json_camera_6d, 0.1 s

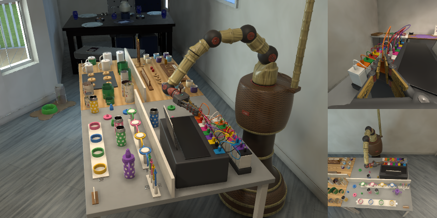R 198 13 1906, 61 52 -60, -79 29 -54, 11. Base. Camera 1102, -1 -88 -47
{"arm": {"position": [0.198, 0.013, 1.906], "rotation": [0.112, -0.802, -0.586, -0.787, 0.288, -0.545], "gripper": 0.011}, "base": [0.000, 0.000, 0.000]}

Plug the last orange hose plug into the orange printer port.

{"arm": {"position": [0.199, 0.023, 1.910], "rotation": [0.118, -0.792, -0.600, -0.788, 0.293, -0.542], "gripper": 0.000}, "base": [0.000, 0.000, 0.000]}
